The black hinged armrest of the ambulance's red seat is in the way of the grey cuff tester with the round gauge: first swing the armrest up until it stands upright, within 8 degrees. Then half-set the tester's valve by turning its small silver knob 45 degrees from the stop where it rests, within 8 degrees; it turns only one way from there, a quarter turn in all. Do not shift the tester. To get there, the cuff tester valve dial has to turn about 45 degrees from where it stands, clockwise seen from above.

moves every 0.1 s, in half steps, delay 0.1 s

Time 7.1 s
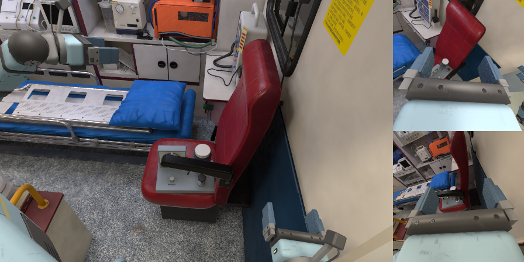C547 R558631309509507599599512490094e524695195 L446585400580529552558484420094e331632396

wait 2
L503498505501498497500
L506494513502498492500e499504498
L510492520502496487500e499504498
L512488528504494484500e499504498
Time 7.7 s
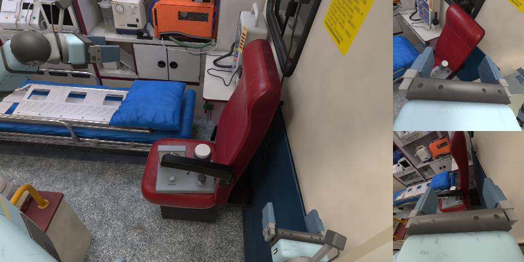C547 R558631309509507599599512490094e524695195 L447584403581524554558481421094e331632396

L516486535506494480500e499504498
L518486538507496477500e499508498
L520486540509496473500e498508497
L522488540513498471500e497510495
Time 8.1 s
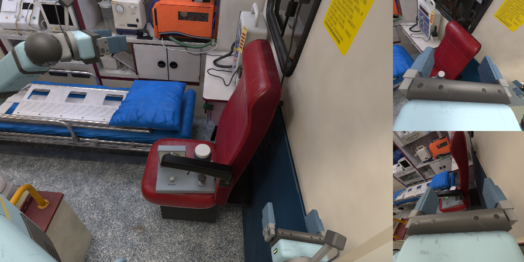C547 R558631309509507599599512490094e524695195 L451580411581506558557475422094e331633395

L524492539516500472500e497510495
L524496535519504474500e499512494
L527504528521508478500e499514494
L529516520524512481500e499512494
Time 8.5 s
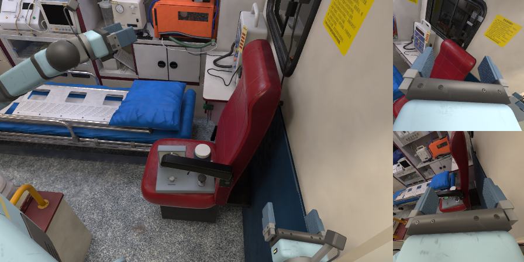C547 R558631309509507599599512490094e524695195 L457580419582482554550476417094e331635394

L531530509525518487500e496512493
L535548500525522494500e496512493
L537564491524526502500e496512493
L537582484522532510500e498512492
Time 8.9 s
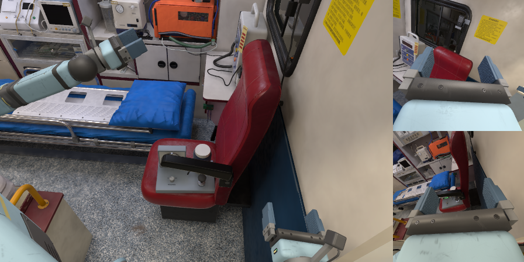C547 R558631309509507599599512490094e524695195 L465590419588469535534490407094e330638393

L537602475520534518500e495510491
L532622471518534526500
L524638467516534535500e493508493
L514650466513534541500e494506494
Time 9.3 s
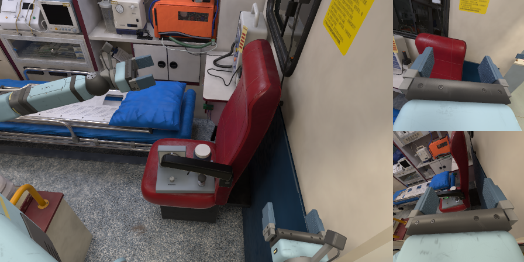C547 R558631309509507599599512490094e524695195 L472616413598484507508508401094e329640391

L503658470509532546500e494504494
L491658473506530548500e496506493
L479658473505526551500e494502494
L469650477505520551500e495500496
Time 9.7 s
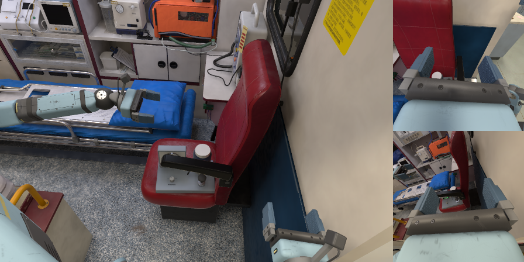C547 R558631309509507599599512490094e524695195 L470652406597520484482512402094e328642389

L462636481501516548500e496500498
L458622486501514544500e496500498
L457604491502510541500e498502497
L461586493500508535500e498502497
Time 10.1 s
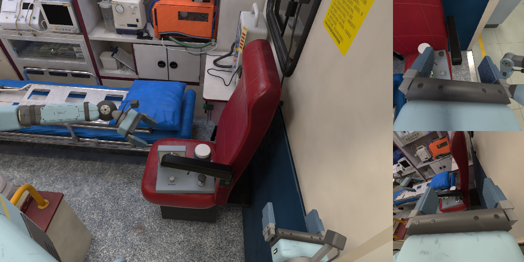C547 R558631309509507599599512490094e524695195 L461680403582552475469504405094e327643388

L466566495502506527500e499500498
L475546497503504520500e497500499
L485526498500502512500
L495510499
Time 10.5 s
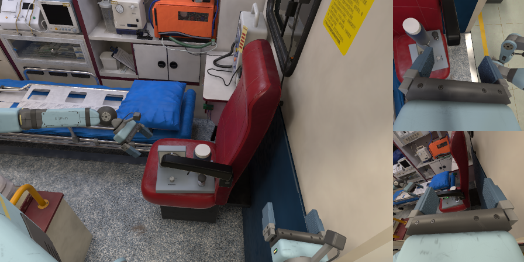C547 R558631309509507599599512490094e524695195 L455691402572564473465500406094e327643388

hold
hold
L502526503500500500460
L506556506501500502460
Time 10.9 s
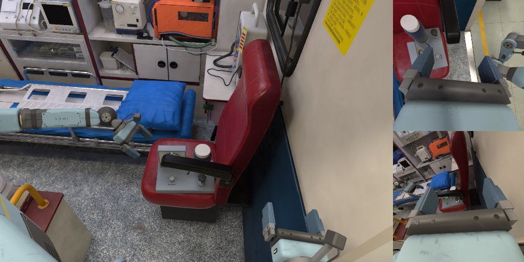C547 R558631309509507599599512490094e524695195 L455693403572564473465500406089e328645387

L512578509500500500460
L518590510500500500460
L522592505500500500460
L528586499500500500472
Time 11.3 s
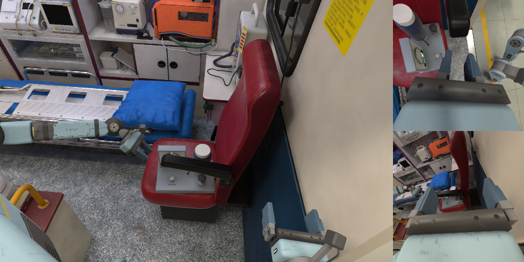C547 R558631309509507599599512490094e524695195 L459712404572564473465500406008e335659383

L538574493
L544562487
L549540484
L548518482
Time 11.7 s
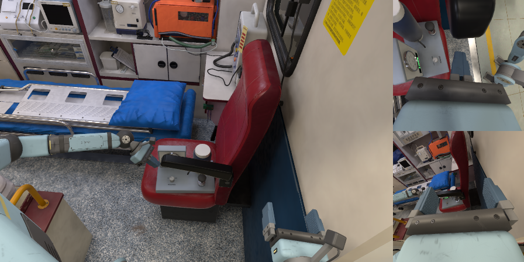C547 R558631309509507599599512490094e524695195 L469726402572564473465500406000e345670380

L535488488
L524460493
L516444495
L514434496499498498500
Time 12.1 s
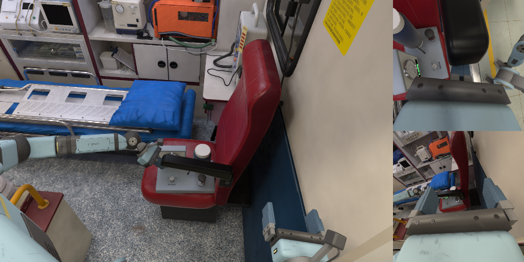C547 R558631310509507599599512490094e524695195 L474720400572564473465499406000e348669382

L523416495500498496500e499482514
L531404493500496496500e506484517
L540400492500496496500
L547402492500496496500
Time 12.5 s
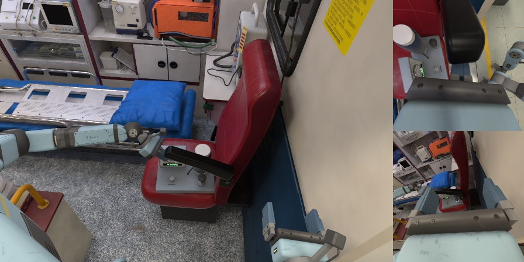C547 R558631310509507599599512490094e524695195 L480702399574562474468499405000e349665386

L556406492501496495500
L565410491501494495500
L573416488499494494500
L579422487499496494500
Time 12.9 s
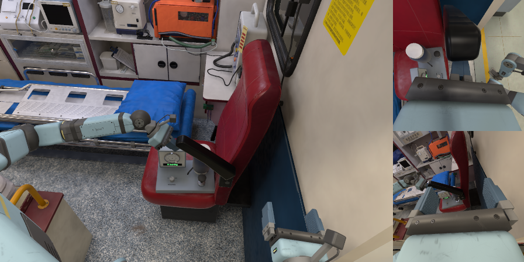C547 R557631309509507599599512490094e524695196 L493683398577560478472500404000e360665391

L588430486499496494500
L593440488499496494500
L598450487500496496500
L601458485500496496500
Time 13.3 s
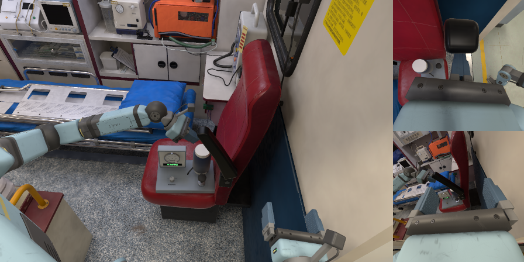C547 R557631309509507599599512490094e524695195 L512670396579558481476500403000e379667393

L606468485499496494500
L604478486499496494500
L595490487
L582498488499498498500
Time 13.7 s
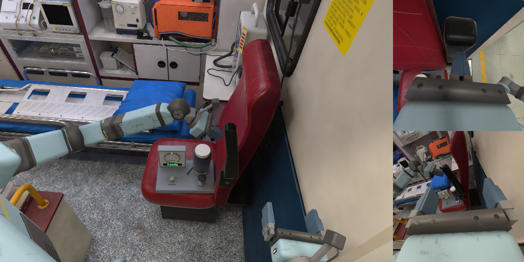C547 R558631309509507599599512490094e524695195 L533664393582555483480500402000e400667391

L564502489499498498500
L549506491499500498500
L535506493499500498500
L525508494
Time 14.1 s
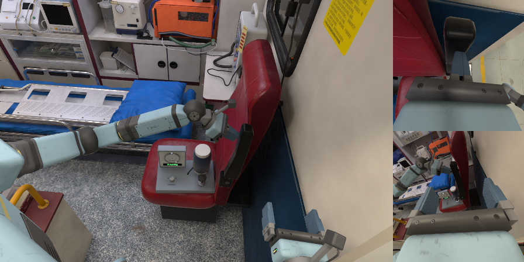C547 R558631309509507599599512490094e524695195 L544663392583553484482500402000e410667389

L516506495
hold
hold
hold
L477510500
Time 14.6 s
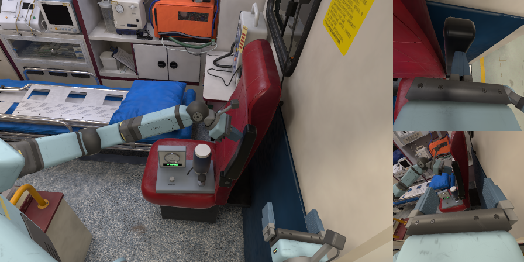C547 R558631309509507599599512490094e524695195 L545663392583553484482500402000e411667389

L449518505499498503500
L428532516499492505500e430518501
L416548521499486510510
L419562524497484511506
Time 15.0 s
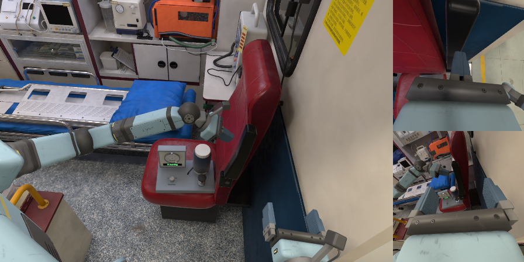C547 R558631309509507599599512490094e524695195 L533669394582555488486499401000e397670389

L424570525496482512514
L430574527497482514500
L434578526497482514523
L437582524497482514500
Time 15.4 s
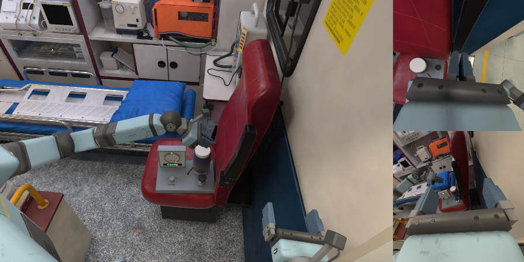C547 R558631309509507599599512490094e524695195 L516684400578563497500496400023e381673388

L439584523498482513511
L442586524497480511500
L445588524497480514511
L447590525497482514500
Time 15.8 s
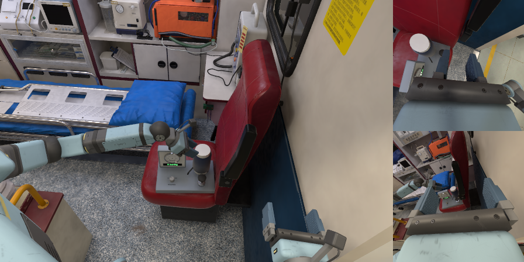C547 R558631309509507599599512490094e524695195 L503704406571570507515494401045e371676384

L449590524498482513505
L450592521498482513500
L451592520496482512500
L454592521496482512500
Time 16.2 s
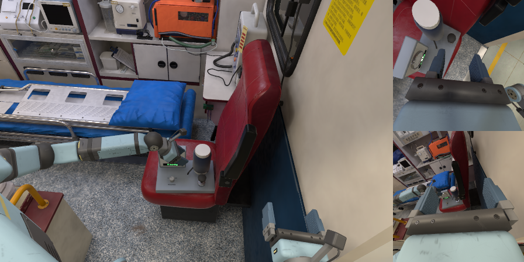C547 R558631309509507599599512490094e524695195 L492724411562577515529495405052e366680379

L456594520498482513500
L459596521498480513500
L460594520497480514500
L459596518497482514500
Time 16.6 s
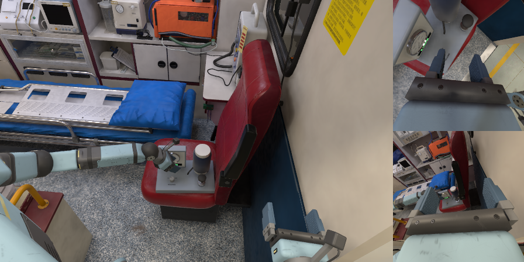C547 R558631309509507599599512490094e524695195 L482745416552583521543496410052e367684373

L463594516498482513500
L469584514497484511500
L477570512499486510500
L482554509500490507500
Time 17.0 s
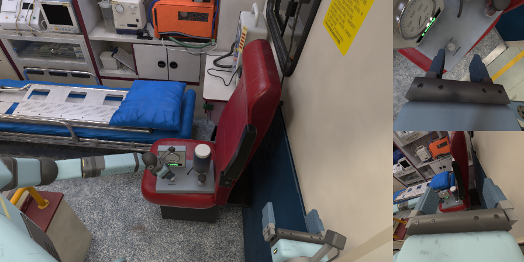C547 R558631309509507599599512490094e524695195 L474765419541588525555498416052e371688368

L487538506499492505500
L490522504
L496512500
L498506501
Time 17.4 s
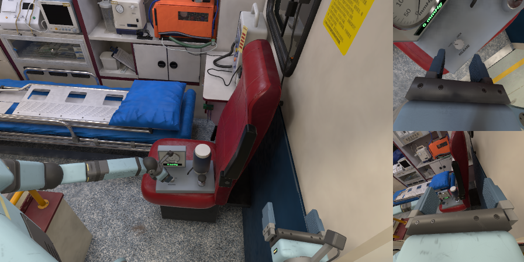C547 R558631309509507599599512490094e524695195 L472773421537589527559500419052e374690367

hold
L500500500
hold
L503502501
L514516508500498500500
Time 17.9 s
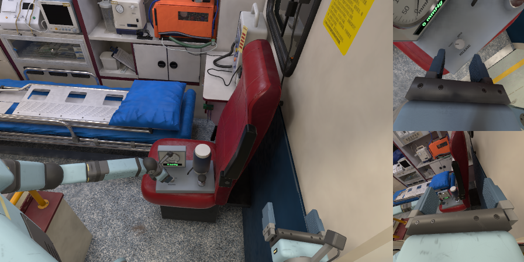C547 R558631309509507599599512490094e524695195 L472773421537589527559500419052e374690367

L525532515
L532544518
L528550518501500502490
L520542514
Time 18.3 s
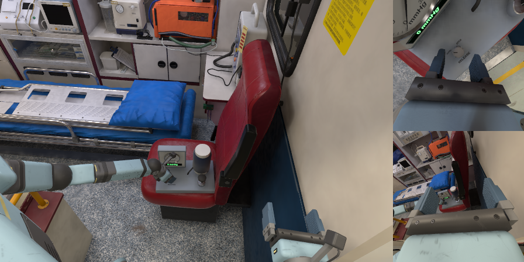C547 R558631309509507599599512490094e524695195 L478781424537589527559500420052e388691367

L512528509500500500500
L505514504
hold
hold
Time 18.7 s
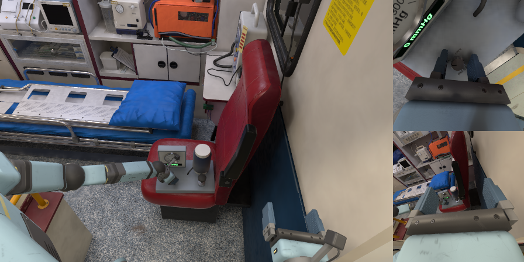C547 R558631309509507599599512490094e524695195 L480786426536589527559500420042e393690366

L500498500500500500460
L500500500500500500460
L501500502500500500472
hold
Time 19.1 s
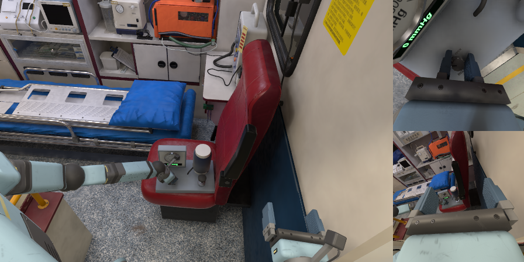C547 R558631309509507599599512490094e524695195 L480787425536589527559500419028e394690366

hold
L499494503
L500492500499500498500
L497494499499512498500
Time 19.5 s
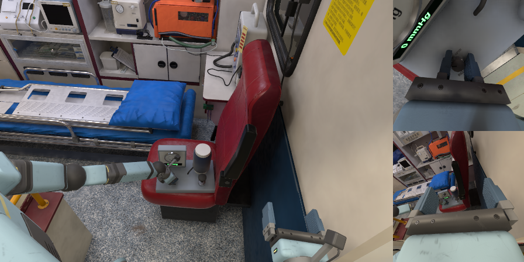C547 R558631309509507599599512490094e524695195 L480787426536589527559501419028e394690366

L497496499500524500500
L499496498500532500500
L498494497496536498500
L498494497499536498500
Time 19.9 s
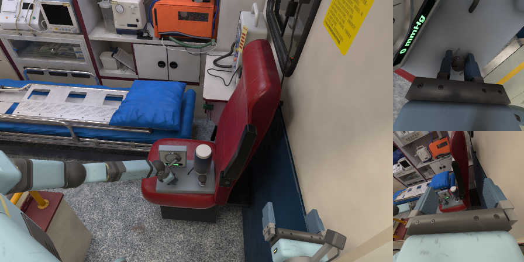C547 R558631309509507599599512490094e524695195 L480787425540589520542501409027e394688370

L499492498499538498500
L501492497499538498500
L501494497500538500500
L500496496500538500500
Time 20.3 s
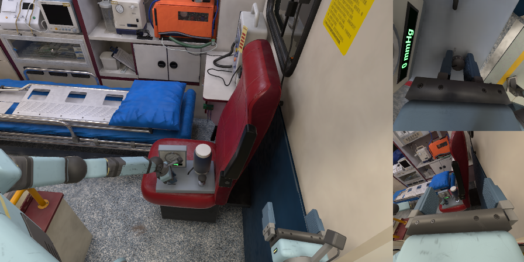C547 R558631309509507599599512490094e524695195 L480787424544589507515501401026e396686373

L501498495500536500500
L502496496502532499500
L504496495500526496500
L501498497502514499500
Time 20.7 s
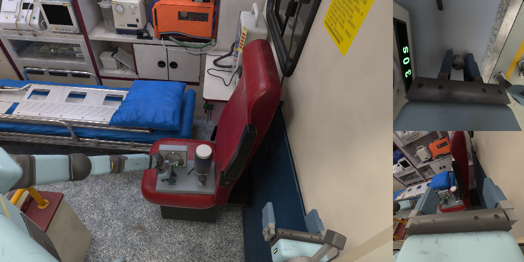C547 R558631309509507599599512490094e524695195 L480787424545589496490500400027e398685374

L506504494497502499500
hold
hold
hold
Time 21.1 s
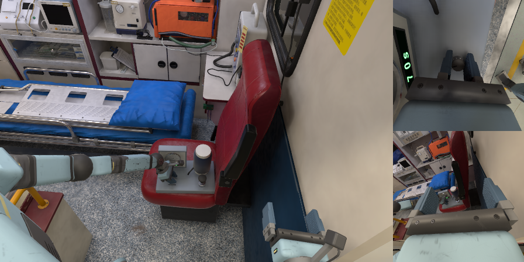C547 R558631309509507599599512490094e524695195 L481787423545589495490500401026e400685373

hold
hold
L500496500501498502521
hold
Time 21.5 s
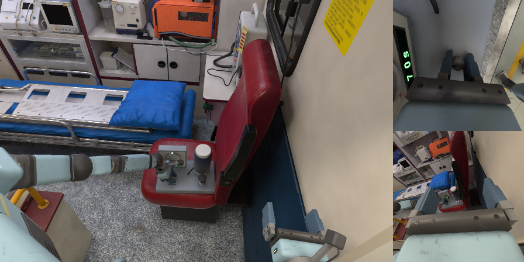C547 R558631309509507599599512490094e524695195 L480787424545589496490501401026e400685373

hold
hold
hold
L499502498
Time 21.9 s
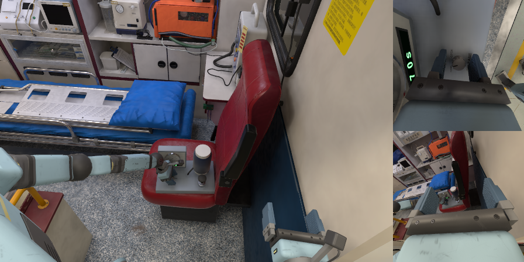C547 R558631309509507599599512490094e524695195 L480787424545589496490500400047e400685373

L499500498500498500500
L500496500500488500500
L499494503500478500500
L500496504500470500500
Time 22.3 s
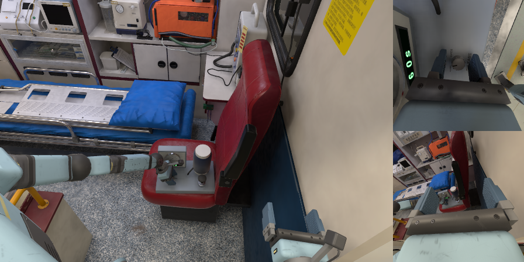C547 R558631309509507599599512490094e524695195 L480786424545589498497500400047e397685373

L500498504500466500500
L499500503500464500500
L499500503500464500500
L499500503500466500500
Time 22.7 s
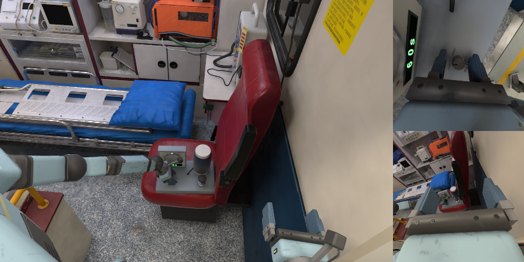C547 R558631309509507599599512490094e524695195 L480786424544589510523500403047e393686373

L499500503502468499500
L499500503500472500500
L499500503500478500500
L498500501500488500500
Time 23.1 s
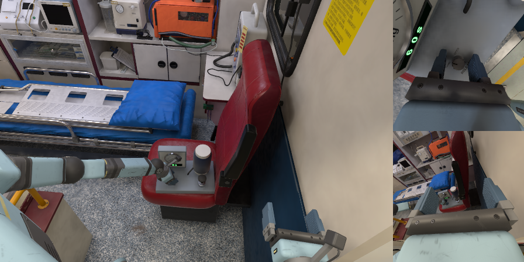C547 R558631309509507599599512490094e524695195 L480786425540589520544500410047e392687371

hold
hold
L503502498500502500492
L505504497500502500460
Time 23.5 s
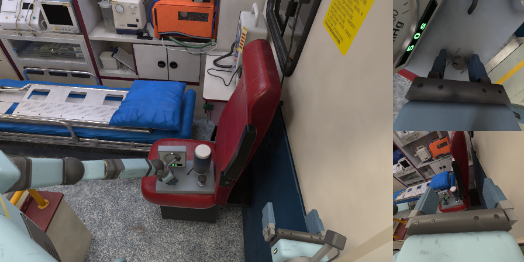C547 R558631309509507599599512490094e524695195 L480786425540589521547500412047e392687371

L503502498500500500460
L500500500500500500473
hold
hold
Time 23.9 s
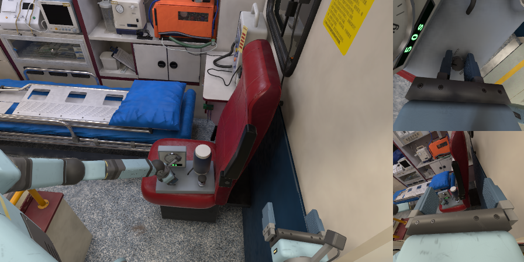C547 R558631309509507599599512490094e524695195 L480786425540589521547500412027e393687371

L501502497500506500500
L501502497500512500500
L501502497500516500500
L501502497500516500500
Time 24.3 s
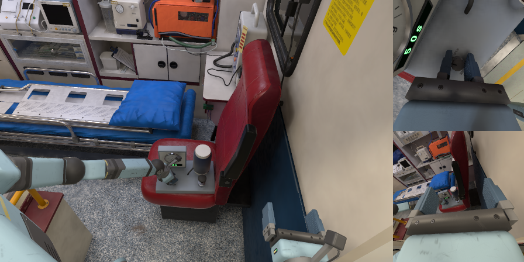C547 R558631309509507599599512490094e524695195 L480786425541589519541500409027e393687372

L501502497500516500500
L501502497500514500500
hold
L500502500500502500500
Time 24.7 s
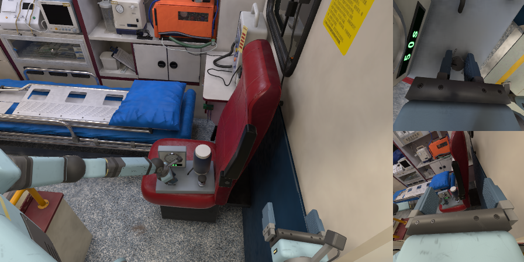C547 R558631309509507599599512490094e524695195 L481786424543589514531500405027e394686373

hold
hold
L502502499500506500500
L501502497500512500500
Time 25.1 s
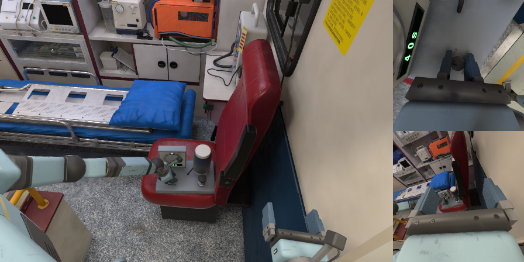C547 R558631309509507599599512490094e524695195 L481786424543589514530500405027e394686373

L501502497500514500500
L501502497500514500500
L501502497500514500500
L501502497500512500500
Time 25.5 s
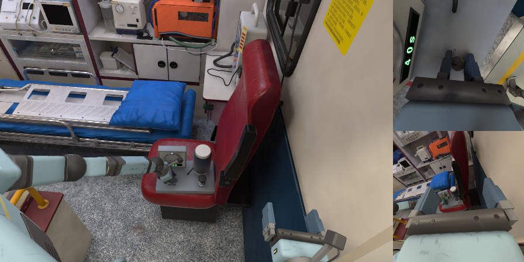C547 R558631309509507599599512490094e524695195 L481786424544589509520501402027e395685373

hold
hold
L500502500500500500520
hold
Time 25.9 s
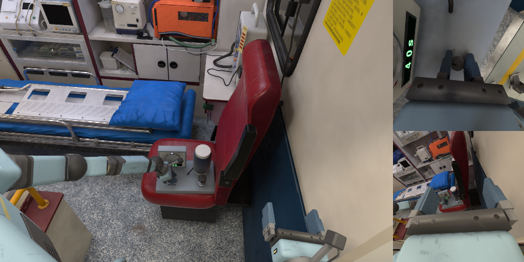C547 R558631309509507599599512490094e524695195 L481786424545589508516501401027e395685374

hold
hold
L498496501500500500519
L490478499
